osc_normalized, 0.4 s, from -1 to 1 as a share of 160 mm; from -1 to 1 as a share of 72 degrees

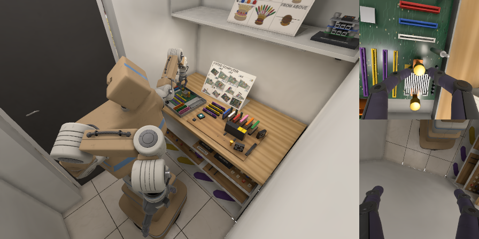R 404 -243 379, 0 0 -100, 0 100 0, 126, tips 0 -74 146, 0 74 147. L -146 758 82, -7 9 -99, 16 98 8, 29, tips 0 23 146, 0 -23 146. Base. Camera 560 -347 953, -40 59 -70, 84 54 -3

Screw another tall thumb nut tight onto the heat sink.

[0.000, 0.000, 0.000, 0.000, 0.000, 0.000, -1.00, 0.000, 0.000, 0.000, 0.000, 0.000, 0.000, 0.001, 0.003, 0.005, 0.044, -0.063, 0.635, 0.52, 0.000, 0.000, 0.000, 0.000, 0.000, 0.000, 0.000, 0.000, 0.000]
